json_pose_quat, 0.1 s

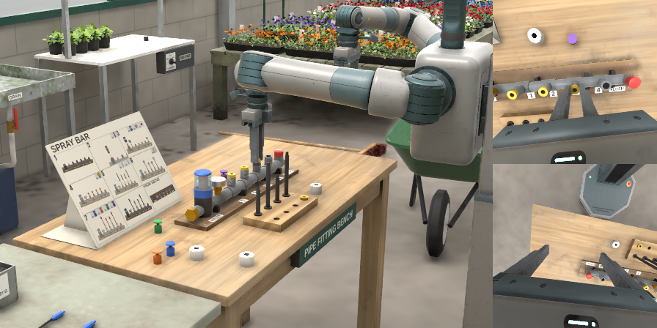R 440 -282 268, 0 0 -100, 0 100 0, 128. L 641 -22 101, 0 0 -100, 0 -100 0, 23. Base. Camera -354 2110 842, 41 -86 -31, -90 -44 0
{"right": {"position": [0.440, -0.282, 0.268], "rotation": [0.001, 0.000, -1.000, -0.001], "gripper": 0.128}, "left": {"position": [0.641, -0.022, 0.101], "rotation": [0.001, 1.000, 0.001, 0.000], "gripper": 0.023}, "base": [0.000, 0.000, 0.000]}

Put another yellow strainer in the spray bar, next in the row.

{"right": {"rotation": [0.000, 0.000, -1.000, 0.000]}, "left": {"position": [0.641, -0.022, 0.097], "gripper": 0.000}}
